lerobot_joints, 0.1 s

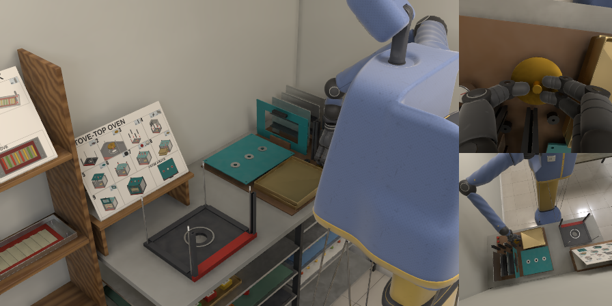R joints 81 68 -121 98 -51 -9 26, 594 -572 22, 1 0 -100, -4 100 0, 19, tips 0 -22 158, 15 20 159, -15 19 159. Torso joints 903. Base. Camera -581 1253 1440, 59 -60 -54, -72 -69 -2
{"j1.pos": 80.8, "j2.pos": 67.8, "j3.pos": -120.8, "j4.pos": 98.5, "j5.pos": -51.0, "j6.pos": -9.2, "j7.pos": 26.5, "grip.pos": 12, "thumb_x.pos": 0.0, "thumb_y.pos": -21.6, "thumb_z.pos": 157.8, "index_x.pos": 15.2, "index_y.pos": 20.3, "index_z.pos": 158.5, "middle_x.pos": -15.2, "middle_y.pos": 18.7, "middle_z.pos": 158.9, "t1.pos": 903.0, "forward.pos": 0.0, "left.pos": 0.0, "turn_left.pos": 0.0}

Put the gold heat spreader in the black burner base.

{"j1.pos": 80.5, "j2.pos": 67.6, "j3.pos": -120.9, "j4.pos": 98.1, "j5.pos": -50.7, "j6.pos": -9.3, "j7.pos": 26.5, "grip.pos": 9, "thumb_x.pos": 0.0, "thumb_y.pos": -18.7, "thumb_z.pos": 158.8, "index_x.pos": 15.2, "index_y.pos": 18.1, "index_z.pos": 160.1, "middle_x.pos": -15.2, "middle_y.pos": 14.6, "middle_z.pos": 159.9, "t1.pos": 902.6, "forward.pos": -0.1, "left.pos": 0.0, "turn_left.pos": 0.0}
